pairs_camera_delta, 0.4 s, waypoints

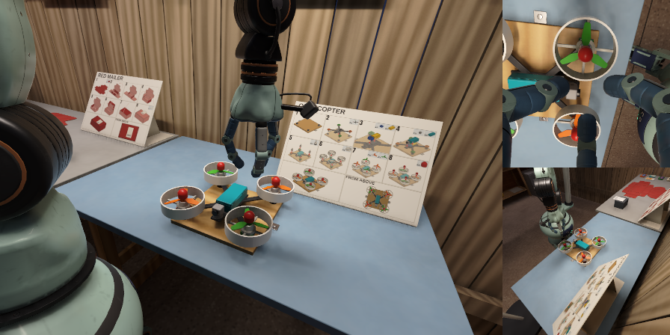R 3 -7 450, -6 89 44, -74 26 -62, 35, tips 0 -25 146, 22 12 147, -22 13 146. Base. Camera 406, 7 -89 -45

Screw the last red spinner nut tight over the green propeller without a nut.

done
